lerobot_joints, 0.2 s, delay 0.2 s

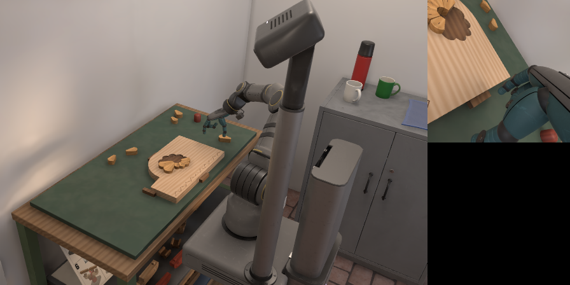R joints -83 -47 -127 85 1 54 -80, 376 -356 92, 0 0 -100, 93 36 0, 44, tips 12 0 104, 12 78 105, 5 36 62. Torso joints 570. Base. Camera -278 924 948, 38 -76 -53, -87 -49 7
{"j1.pos": -82.9, "j2.pos": -46.9, "j3.pos": -127.5, "j4.pos": 85.2, "j5.pos": 1.2, "j6.pos": 53.7, "j7.pos": -79.6, "grip.pos": 55, "thumb_x.pos": 12.5, "thumb_y.pos": 0.1, "thumb_z.pos": 104.4, "index_x.pos": 12.3, "index_y.pos": 77.8, "index_z.pos": 105.3, "middle_x.pos": 5.4, "middle_y.pos": 36.4, "middle_z.pos": 62.1, "t1.pos": 570.2, "forward.pos": 0.0, "left.pos": 0.0, "turn_left.pos": 0.0}

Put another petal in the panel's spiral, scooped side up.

{"j1.pos": -84.7, "j2.pos": -56.6, "j3.pos": -128.3, "j4.pos": 69.1, "j5.pos": -6.4, "j6.pos": 56.0, "j7.pos": -71.8, "grip.pos": 54, "thumb_x.pos": 12.4, "thumb_y.pos": 0.2, "thumb_z.pos": 104.4, "index_x.pos": 12.3, "index_y.pos": 78.0, "index_z.pos": 105.2, "middle_x.pos": 5.4, "middle_y.pos": 36.8, "middle_z.pos": 61.9, "t1.pos": 569.1, "forward.pos": -0.1, "left.pos": 0.0, "turn_left.pos": 0.0}
